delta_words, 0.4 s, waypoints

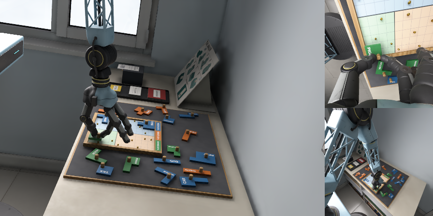R -129 636 1203, 6 100 -2, 98 -7 -19, 9, tips 0 -18 176, 30 106 170, 0 14 178, -30 110 169. Base. Camera 706, 6 39 92, 99 -15 0

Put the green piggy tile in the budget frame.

R left 1 down 11 tipaway 0 close 9t500504498i500500500m500494498r500500500 B500500500
